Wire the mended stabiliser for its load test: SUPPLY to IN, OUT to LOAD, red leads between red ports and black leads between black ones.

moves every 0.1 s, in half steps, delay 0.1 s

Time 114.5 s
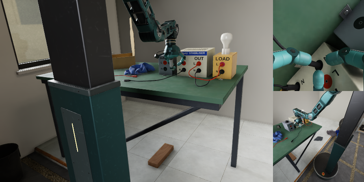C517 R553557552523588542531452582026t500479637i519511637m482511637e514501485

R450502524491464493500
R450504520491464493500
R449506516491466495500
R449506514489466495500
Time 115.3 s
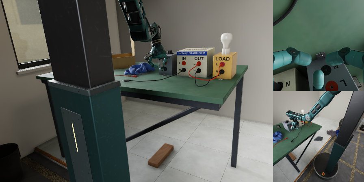C517 R531559559510593536480466592026t500479637i519511637m482511637e503500491

R448506504487466495500
R448504504487466495500
R448504504488466497500
R448502504488466497500
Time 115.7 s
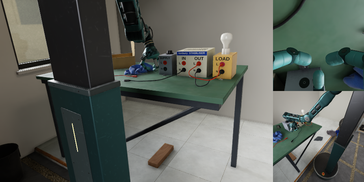C517 R517561560503596528453477585026t500479637i519511637m482511637e498499493

R448502502487466495500
R448504502487466495500
R448504502487466495500
R448502502487466495500
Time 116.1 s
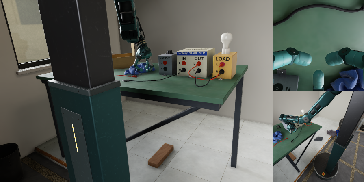C517 R506562560501598519431487571026t500479637i519511637m482511637e491497495

R448502500487466495500
R448502500487466495500
R448502500487466495500
R448502500488466497500
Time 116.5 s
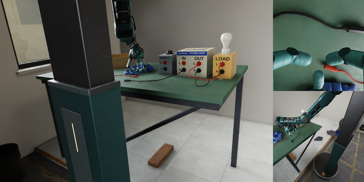C517 R494562560500600510415495552026t500479637i519511637m482511637e484495498

R448502500488466497500
R450502500489468495500
R458500499491472495500
R466500498492478499500
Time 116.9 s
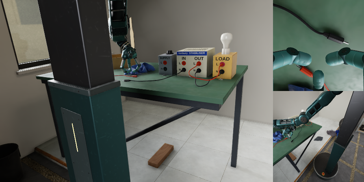C517 R485562559502600503406501533026t500479637i519511637m482511637e477492500

R476500499494484499500
R486500500496490498500
R494500501
hold
